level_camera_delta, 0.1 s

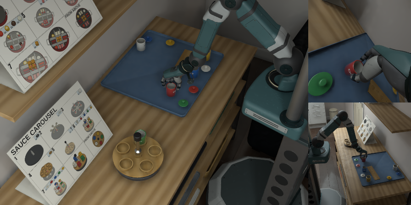R 83 1422 1450, 2 100 9, -96 0 28, 28, tips 15 16 125, 15 75 126, 7 43 74. Base. Camera 1473, 0 73 69, 100 0 0

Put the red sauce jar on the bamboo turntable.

R500500500500500500484t501508499i501492499m500500497 B500500500
